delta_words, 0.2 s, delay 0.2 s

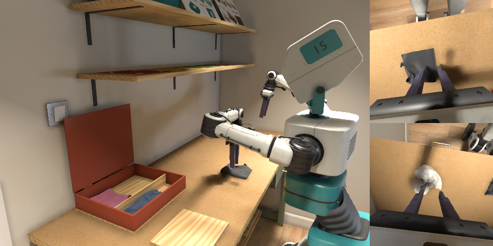R 499 375 1673, -15 98 9, -50 0 -87, 50. L 244 527 1242, 2 100 4, -49 4 -87, 40. Base. Camera 596, 0 25 97, 100 1 0

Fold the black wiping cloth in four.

R right 0 L left 3 down 6 near 5 tipaway 0 open 3 B500500500
